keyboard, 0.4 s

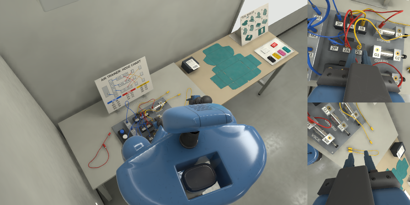R 309 1387 873, -33 83 45, -2 -48 88, 33. L 58 1500 768, -33 81 49, 82 -1 57, 22. Base. Camera 1586, 3 85 53, 100 -4 0

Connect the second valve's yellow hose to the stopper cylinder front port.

R> a18 f49 w83 k4 q4 l28 L> d19 r57 s23 k8 e1 l15
